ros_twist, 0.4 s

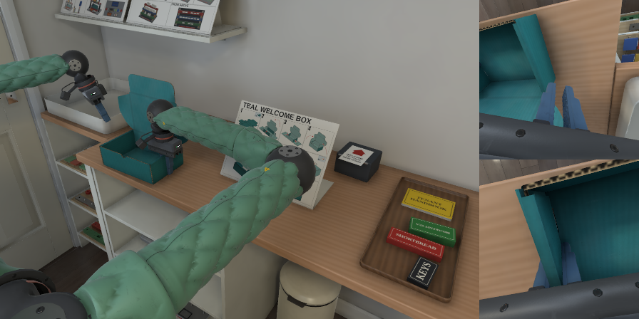R 739 141 16, 0 0 -100, 2 100 0, 9. L 758 431 136, 18 -27 -95, 46 87 -16, 12. Base. Camera -24 -576 661, 75 43 -51, 50 -87 1

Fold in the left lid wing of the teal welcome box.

right_twist: {linear: {x: 0.000, y: -0.001, z: 0.000}, angular: {x: 0.00, y: 0.00, z: 0.00}}
right_gripper: {position: 0.004}
left_twist: {linear: {x: 0.101, y: 0.093, z: 0.036}, angular: {x: -0.60, y: -0.58, z: -1.16}}
left_gripper: {position: 0.012}
cmd_vel: {linear: {x: 0.000, y: 0.000}, angular: {z: 0.000}}
